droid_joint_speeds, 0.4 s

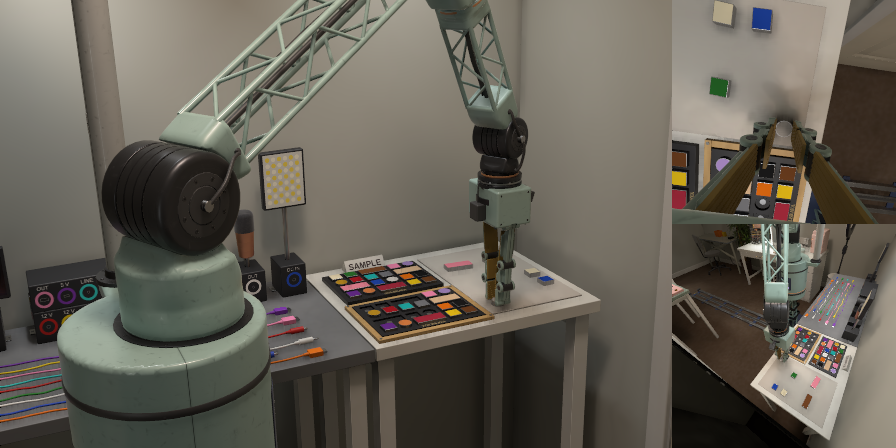R joints -26 57 96 0 27 26, 768 358 36, 0 0 -100, -1 -100 0, 26. Torso joints 226. Base. Camera -183 -1168 795, 34 88 -32, 93 -37 -4

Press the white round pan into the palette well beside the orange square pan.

[-0.02, -0.09, 0.08, 0.00, 0.00, 0.02, 0.90, 0.000, 0.000, 0.000, 0.000]
